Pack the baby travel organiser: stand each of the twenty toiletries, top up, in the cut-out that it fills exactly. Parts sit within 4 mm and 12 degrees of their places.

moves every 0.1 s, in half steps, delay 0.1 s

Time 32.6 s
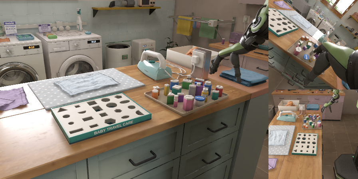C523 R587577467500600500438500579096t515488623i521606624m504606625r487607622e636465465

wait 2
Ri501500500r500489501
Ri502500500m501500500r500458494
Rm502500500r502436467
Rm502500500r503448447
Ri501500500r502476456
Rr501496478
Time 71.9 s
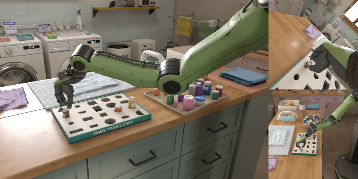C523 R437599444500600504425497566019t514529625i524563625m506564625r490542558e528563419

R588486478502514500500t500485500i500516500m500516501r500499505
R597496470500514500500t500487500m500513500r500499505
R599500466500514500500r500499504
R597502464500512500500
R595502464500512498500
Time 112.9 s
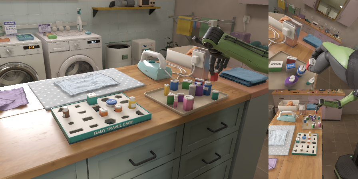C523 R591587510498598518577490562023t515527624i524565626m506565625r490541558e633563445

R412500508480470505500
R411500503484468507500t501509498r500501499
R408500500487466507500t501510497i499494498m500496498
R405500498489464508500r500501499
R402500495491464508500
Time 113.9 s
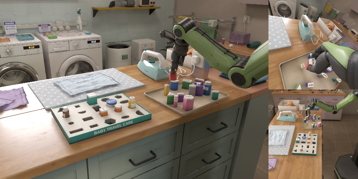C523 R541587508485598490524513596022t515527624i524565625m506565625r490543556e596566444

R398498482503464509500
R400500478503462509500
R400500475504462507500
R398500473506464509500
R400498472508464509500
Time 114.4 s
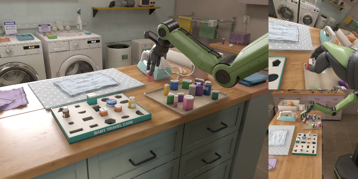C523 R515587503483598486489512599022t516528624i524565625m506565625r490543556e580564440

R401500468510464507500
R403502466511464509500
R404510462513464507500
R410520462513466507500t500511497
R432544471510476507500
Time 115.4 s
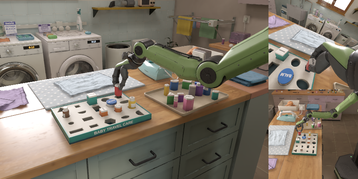C523 R482601491479597492448497586022t515528624i524565625m506565625r490543556e563561429

R500504500
hold
R500500500500500500500
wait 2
R501498499503498500500
R501500499503496500500
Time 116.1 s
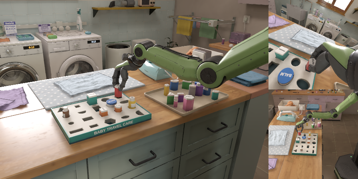C523 R482601491479597492448496586022t515528624i524565625m506565625r490543556e563562429

R501504499
R500508497
R500512497
R500512500
R500510500
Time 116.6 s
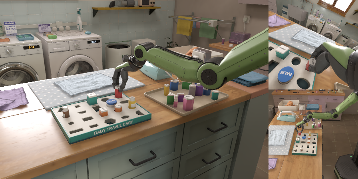C523 R482603491479598493447495585022t515528624i524565625m506565625r490543556e563562429

R500510500
R500510500
R500510500
R500510500
R500510500
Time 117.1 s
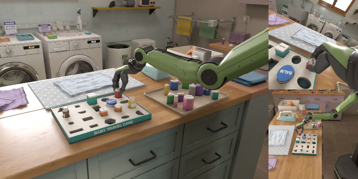C523 R482606491480598493447495585022t515528624i524565625m506565625r490543556e563563429

hold
R501502499
hold
hold
R500500500t501508498i500496499m500497499
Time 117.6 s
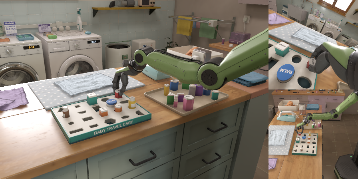C523 R482607491479598493447495585022t515528624i524565625m506565625r490543556e564563428

Rt500503500i500498500m500499500
R500498500t500499500i500501500m500501500
R500494500t500498500i499502500m500502500
R500486500t500497500i499504500m500503500
R501474501t500496500i500504500m500504500
R510454504500502497500i500504500
R524440513499506496500t500497500i500503500m500503500r500498504
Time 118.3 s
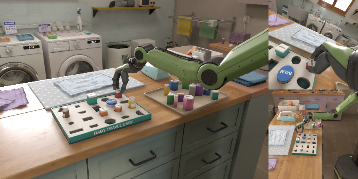C523 R483603491480598493447495585031t515524625i523570626m506569625r490543556e564563429

R553446526496514493500t500494500i500506500m500507500r500499505
R583468539494520489500m500506500r500499505
R600486542494524486500i500504500r500499505
R604494541494526486500r500499505
R607500538494526486500r500499504
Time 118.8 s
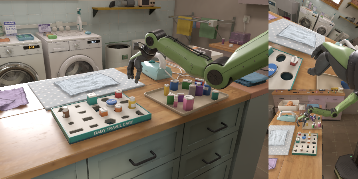C523 R501593499487599491461503592044t515517625i524576626m506576625r490541563e571564434

R606500536496526484500
R609500534496526484500
R609498531497526486500
R609500528499526484500
R611500525499526484500
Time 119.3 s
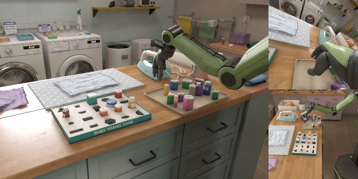C523 R530593508497599490485509598044t515517624i523576626m506576625r490541566e585566440

R611500522500528483500
R613500518502528484500
R610500515502528484500
R612500514503528483500
R613498510506528483500
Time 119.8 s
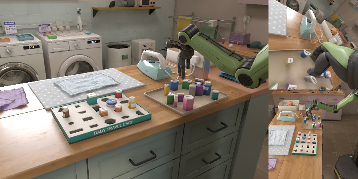C523 R559593513509599490512509599044t515517624i523576626m506576625r490541566e602567445

R612500505506528483500
R605502504507526485500
R591504501506524486500
R562508498504516490500
R533512499503508494500
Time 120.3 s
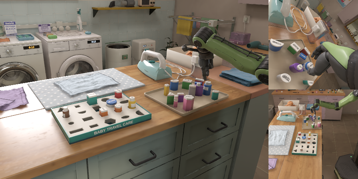C523 R586594514520598493535500593044t515517624i523576626m506576625r490541566e620565447

R513512499
R503508500
R500504500
hold
hold
R499512499499502501500
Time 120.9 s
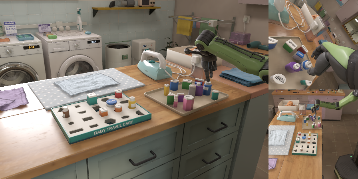C523 R588596514521597493537499593044t515517624i523576626m506576625r490541566e624565446

R500524497
R500534497500500503500
R500538500
R500532500500500503500
R500522500499500501500t500505500i500495500m500496500
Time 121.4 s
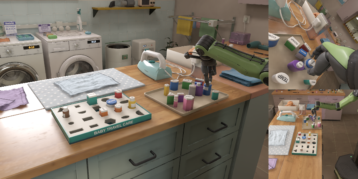C523 R588603514519598492537500593044t515517625i523576626m506576625r490541566e624566444

R499512499t500506500i500494500m500495500
Rm500495500
R500502500t500505500i500494500m500495500
Rt500505500i500499500m500495500
R500502500t500499500m500495500
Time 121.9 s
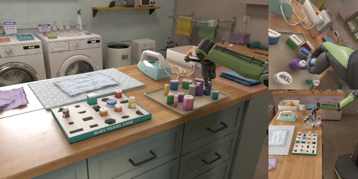C523 R588606514519598492537501593033t515522625i524570626m506570625r490541566e624567443

Rt501504499i500497499m500499499
Rt501509498i500494499m500498499r500500498
Rt501508498i500496499m500499499r500500497
R500498500t501509498i499496499m500497499
R500486500r500500497
R499468501501500499500i499495499r500500497
R497442500503500497500
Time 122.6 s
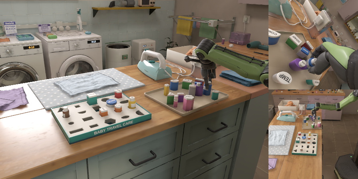C523 R589605514519598492537500593031t515524624i524570625m506570625r490541562e624567444

R493422499501500496500m500496499r500500497
R473420501494492497500t500509499
R448430504489480500500i500494499r500501497
R426458502484472501500t501511498
R417484501484466504500i499493499m500495499r500501498
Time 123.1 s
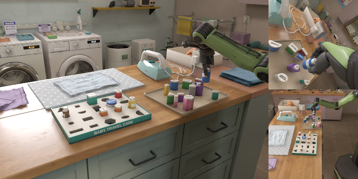C523 R583588514521597491531502595031t515523624i524569625m506570625r490541558e618563449

R411498498486464506500r500501499
R411500495486464506500m500495498
R408498492489464506500
R404498490491462506500
R401500488493462507500
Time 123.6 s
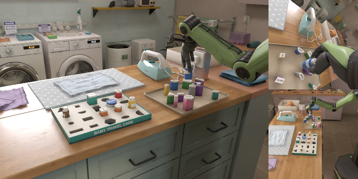C523 R560586513522596484500516599030t515524624i524569626m506569625r490542556e600562449

R400500483493462507500
R400500481496462507500
R400498478499462507500
R400500475499462507500
R398500473500462506500
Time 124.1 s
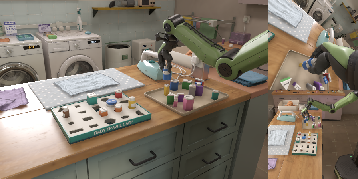C523 R534586509522597487465520591030t515524624i524569626m506569625r490542556e583560446

R397498469501462507500
R397498466504462507500
R400500464504464507500
R401500459507464507500
R401498457507462507500
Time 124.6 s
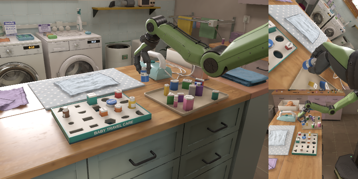C523 R508586502520598496435516574030t515524624i524569626m506569625r490542556e567555440

R403500455508462506500
R403498452510464507500
R406502450511464509500
R407508445513464507500
R414520447513466507500
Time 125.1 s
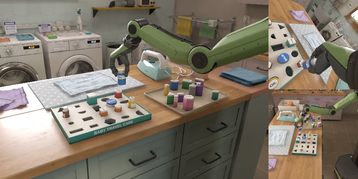C523 R482586491513599510413507549030t515524624i524569626m506569625r490542556e555550432

R437544458510476504500
R462564476506486503500
R483556489503494503500
R496536496501498501500
R501520499
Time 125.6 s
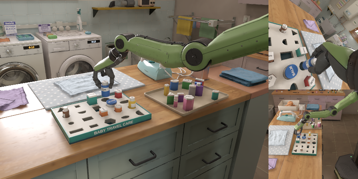C523 R468597482507598519405501531030t515524624i524569626m506569625r490542556e549547427

R501510499
hold
hold
hold
R500500500
hold
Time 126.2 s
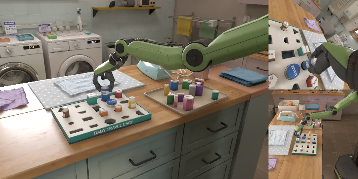C523 R468600482507598519405500531030t515524624i524569626m506569625r490542556e549548427

R500500500496506501500
R501502501493510501500
R501506501494508503500
R501508501
R500510500
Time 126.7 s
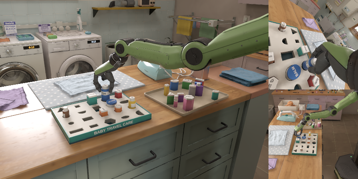C523 R468601482506599515407500536030t515524624i524569626m506569625r490542556e549547428

R500510500
R500510500500500500500
R500510500
R500510500
R500508500i499493498m500496499r500501499
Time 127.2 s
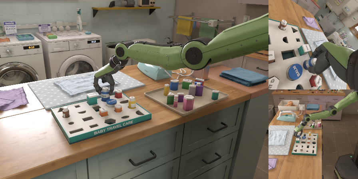C523 R468604482506599515407500536030t515524624i524569626m506569625r490542556e549546428

R500508500
R500508500
hold
R500502500
hold
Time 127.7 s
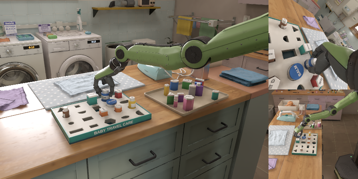C523 R468606482506599515407500536030t515524624i524569625m506569625r490543555e548546428

hold
Rt501508498i499495499m500497499
R500500500t500503500i500498500m500499500
R500498500t500499500i500501500m500501500
R500496500t500498500i500502500m500502500
R500488500t500497500i500504500m500504500
R501474501t500496500i500504500m500504500
R511454509499504499500i500504500m500504500r500498504
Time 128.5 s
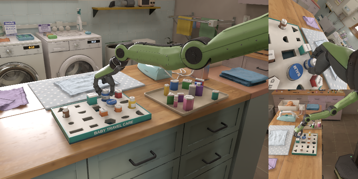C523 R468604482506599515407500536037t515520625i524572626m506572625r490543555e549546428

R528442520497510500500t500506500i500494500m500496500r500497511
R558452539497518500500i500494500
R584474555497526497500i500494500
R600490562497530497500m500499500
R601496558497530497500t501506499i500496499m500498500r500500499
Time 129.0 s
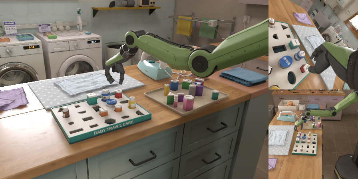C523 R482593491509599512413502550028t515525625i524568626m506569625r490540566e555553430

R604500552500530497500t500501500i500499500r500499500
R607500549501530496500r500499500
R610500544503530497500r500500501
R611500537503528497500i500501500
R613502529504528496500
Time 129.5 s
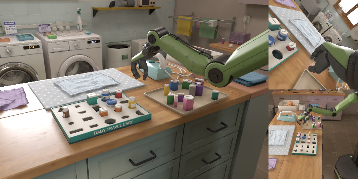C523 R513593505514599510432503573026t515527625i524567626m506568625r490540566e576565437

R613502524506528497500
R606506517507526496500
R593512509506520497500
R558520505504512499500
R527524502
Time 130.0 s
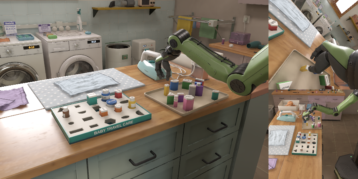C523 R536595508518598511447500585026t515527625i524567626m506568625r490540567e593571438

R506518500
R500510500
R500504500
hold
hold
